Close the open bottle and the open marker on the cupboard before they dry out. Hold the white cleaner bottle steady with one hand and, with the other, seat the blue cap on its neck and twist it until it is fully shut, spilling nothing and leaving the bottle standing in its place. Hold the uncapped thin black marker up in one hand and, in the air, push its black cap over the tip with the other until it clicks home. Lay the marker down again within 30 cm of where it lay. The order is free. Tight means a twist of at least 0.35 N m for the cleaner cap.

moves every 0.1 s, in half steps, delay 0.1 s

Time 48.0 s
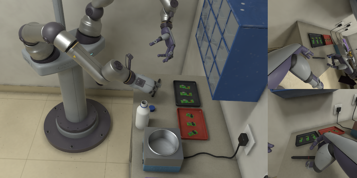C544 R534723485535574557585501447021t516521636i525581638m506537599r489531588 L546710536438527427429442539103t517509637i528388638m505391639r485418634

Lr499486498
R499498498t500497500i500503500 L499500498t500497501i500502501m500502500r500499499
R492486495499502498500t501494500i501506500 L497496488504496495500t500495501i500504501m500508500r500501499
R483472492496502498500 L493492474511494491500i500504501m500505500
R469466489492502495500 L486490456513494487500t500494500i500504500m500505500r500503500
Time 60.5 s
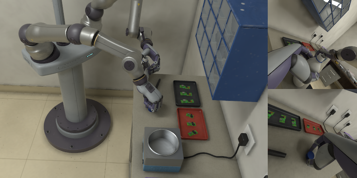C544 R534733458500600500580500440007t516529637i524570639m505536598r489530588 L526714508452523415413500549046t517480636i525419638m506416638r485416634

Rt503516496i499484494m500498495r500499495
Rt503514497i499486495m500498495r500499495
Rt503512497i499488496m500498495r500499495
Rt503510498i499490497m500498495r500499495
Rt503512497i499488496m500499495r500499495
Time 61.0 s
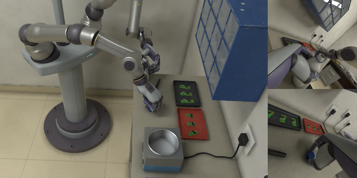C544 R534733458500600500580500440004t515530637i524568638m505533590r489528579 L526714508452523415413500549046t517480636i525419638m506416638r485416634

Rt504514496i499486495m500499495r500499495
Rt504516496i499484494m500499495r500500495
Rt504518495i498482493m500499495
Rt504519495m500500496r500501497
R500498500t504520495i498481493
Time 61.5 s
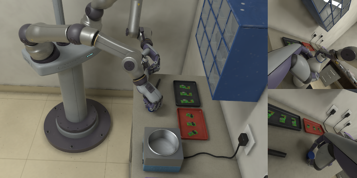C544 R534733458500600500580500440003t515530636i524568638m505531582r489527572 L526714508452523415413500549046t517480636i525419638m506416638r485416634

R499478503499498498500i498480493m500501498
R499454506498498497500t504513497i499487496 L500502500
R498430515497494495500t504512497
R497418528496488498500 L500504500
R494412542497482502500
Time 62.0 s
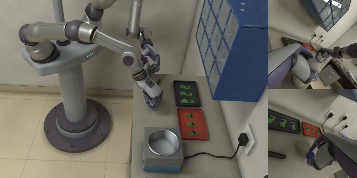C544 R533724459502600499581497442004t516530637i524569638m505532579r489528571 L526714508452523415413500549046t517480636i525419638m505416638r485416634

R492418550498476504500
R493424559499470503500 L500506500
R491438560500466504500t503516496i499484494
R493450559502466506500t503518495i498481493
R493456556500466504500t503521494i498479492
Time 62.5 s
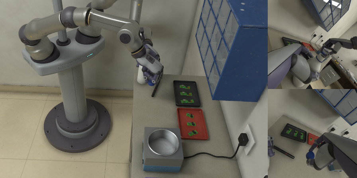C544 R531703474501600497593498464004t516530637i524569638m505532579r489528570 L526714508452522415413500549046t518480636i525419638m506416638r485417634

R492464555502466503500t504524493i498476490
R491468553502466503500t505526492i498474489 Lt499472493i499517496
R492474550502466503500t506527491i498473488
R491478549503466501500t506524493i498476490
R493482548503464501500t506525492i498474489
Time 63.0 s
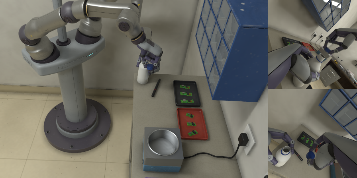C544 R529693489498600497600501495003t515531636i524568638m506532579r489528570 L526714508452522415413500549046t518480637i525419638m505416638r485417634

R493486548503464501500t506527491i498473488
R493494545503466501500
R492496543502468499500t506524492i498476489
R494504539502470499500t506526492i498474489
R494506532503472501500t506519495i499481493m500500499
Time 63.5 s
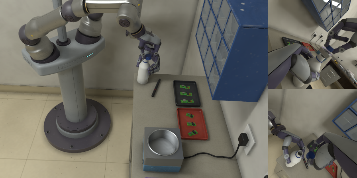C544 R528690502500600498596501529002t515531636i524568638m505532579r489528570 L526714508452522415413500549046t518480637i525419638m506416638r485417634

R495510525504478502500t505512497i499487496r500500499
R497510518503486501500 Lt498472493i499517496
R499506510503492501500
R499502503
hold
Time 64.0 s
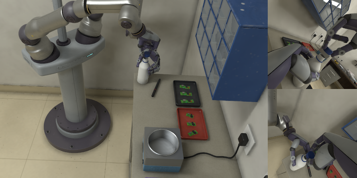C544 R527691508500600500589500545004t517530637i524569638m505532578r489528570 L526714508452522415413500549046t518480637i525419638m506416638r485417634

hold
R497508499 L498506501502500499500
R494514499 L497506499503500498500
R493514497 L496506498505500497500
R493514497 L496506498504500495500
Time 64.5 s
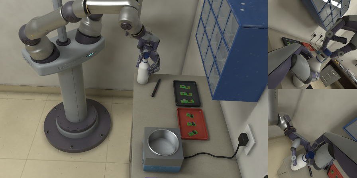C544 R526693508500600500589500545004t517530637i524569639m506532578r489528570 L526714508453524415413501549046t517480637i525419638m506416638r485417634

R494508499
hold
hold
hold
R501502502
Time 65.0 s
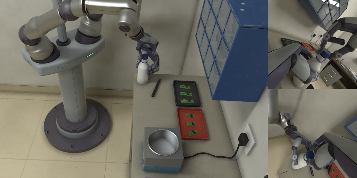C544 R525695507500600500589500545004t517530637i524569639m505532578r489528570 L525714507453526415413502549046t518480637i525419638m506416638r485417634

R499506503
R499508503
R500506500 Lt497472493i499517496r500504499
R500508500
R500508500
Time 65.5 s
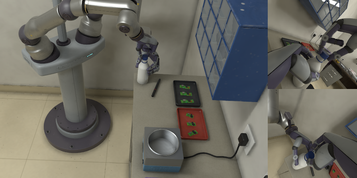C544 R525696508500600500589500545004t517530637i524569639m506532578r489528570 L525714507453526415413502549046t517480637i525419638m505416638r485417633

R502508499
R502510499
R500510500t502512497i499486495
R500510500
R500510500t502514497i499485495
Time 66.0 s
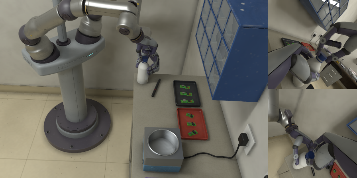C544 R525698508500600500589500545004t517530637i524569638m506532578r489528570 L525714507453526415413502549046t517480637i525419638m505416638r485417633

R500500500t502517496i498483494m500500501 L500500500500500500500
Rt502519495i498482493
hold
Li499517497m500507498r500503500
hold
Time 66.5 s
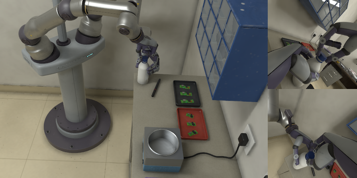C544 R525699508500600500589500545004t516530637i524568638m506532579r489528570 L525714507453526415413502549046t516480636i525419638m505416638r485416633

hold
R500500500499522498500t503514497i499487496m500500499
R499500498499544498500t504516496i499485495 L500506500
R497500499498560501500t505519495i499482493
R499502498498568501500t505521494i498479492 L501508502
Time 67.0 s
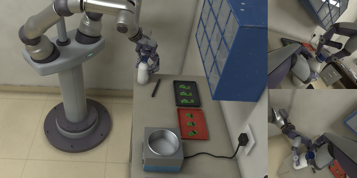C544 R525699508500600500595500530003t515530637i524568638m505532578r489528570 L525714507453526415413502549046t516479636i525419638m506415638r485415634

R497502499498570501500t505523493i498476490
R497500499500570500500t505526491i498474488 L501508502
R498500501499570498500t506527491i498472487 L501510502
R497500499497572499500
R497500499498578501500
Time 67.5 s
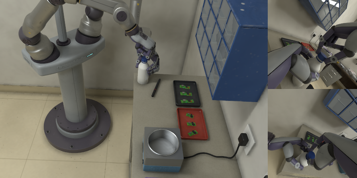C544 R525699507500600501594500466002t514531636i524568638m506532578r489528570 L525714507453525415413503549046t517479637i525419638m506416638r485416634

R497502499498588501500
R497502499498598501500
R497500499497600502500
R496500500497588502500
R496500500498572501500
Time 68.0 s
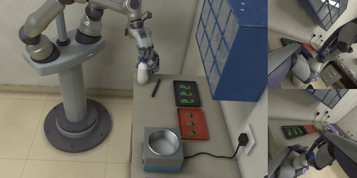C544 R524699507500600500539500408002t514531636i524568638m506532578r489528570 L525714507453526415413503549046t517480637i525419638m505416637r485416634

R497500499499560503500
R498500501499552503500
R497502502499532503500t507523493i498476490
Rt506520494i498479491
Rt506523493i498476490
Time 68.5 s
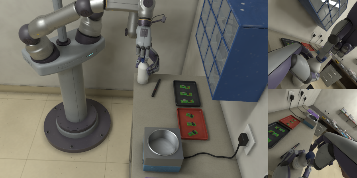C544 R524699507500600500488500401002t515531637i524568638m505532578r489528570 L525714507453526415413503549046t517480637i525420638m506416637r485416634

Rt505526491i498474488
R500500500500500500500t505527491i498472488
hold
hold
Ri498472487
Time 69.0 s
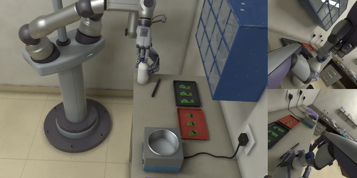C544 R524699507500600499487500401003t517531637i524568638m506532578r489528570 L525714507453525415413503549046t517480637i525420638m506416637r485416634

Rt503521493i498477490
Rt501508498i499491497 Lt499472494i500517496r499504499
Rt500499500i500501500
Ri500501500
Rt500498500i500501500
